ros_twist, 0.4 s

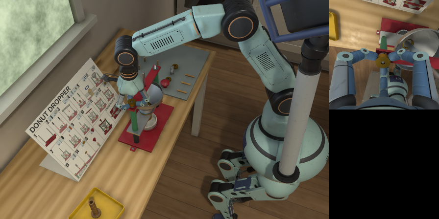R 480 204 246, 0 1 -100, -35 -94 -1, 26, tips 0 -24 132, 18 9 131, -18 9 132. Base. Camera 86 862 1120, 24 -60 -77, -93 -37 0

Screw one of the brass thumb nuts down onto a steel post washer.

twist: {linear: {x: -0.001, y: 0.002, z: 0.000}, angular: {x: 0.00, y: 0.00, z: -1.23}}
gripper: {position: 0.033}
thumb: {thumb_x: 0.000, thumb_y: -0.024, thumb_z: 0.007}
index: {index_x: 0.029, index_y: 0.017, index_z: 0.013}
middle: {middle_x: -0.026, middle_y: 0.016, middle_z: 0.012}
cmd_vel: {linear: {x: 0.000, y: 0.000}, angular: {z: 0.000}}
